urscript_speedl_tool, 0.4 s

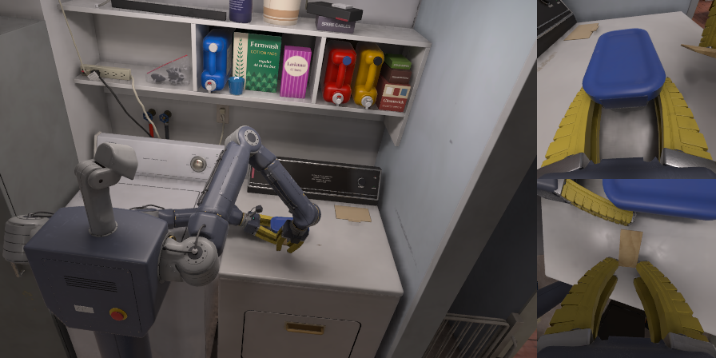R 153 1055 1090, -25 94 23, 97 24 7, 26. L 135 1098 1229, 94 34 2, 2 0 -100, 85. Camera 2028, 5 55 83, 100 -8 0

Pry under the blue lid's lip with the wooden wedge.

speedl(in_tool([-0.024, -0.050, -0.193, -0.10, -0.07, -0.06]), a=5) # right
rq_move(203) # right
speedl(in_tool([0.003, -0.001, -0.004, 0.00, 0.00, 0.00]), a=5) # left
rq_move(1) # left
